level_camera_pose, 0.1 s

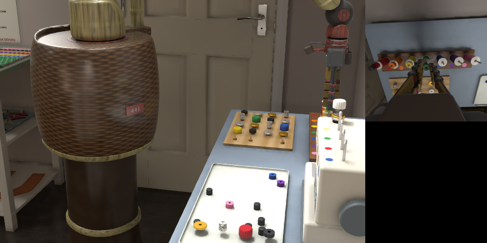R 464 479 1502, 0 100 -1, -24 -1 -97, 18. Base. Camera 608, 0 34 94, 100 1 0
R616620625500600499476499403018 B500500500

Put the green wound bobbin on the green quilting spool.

R616621625500600499476499403013
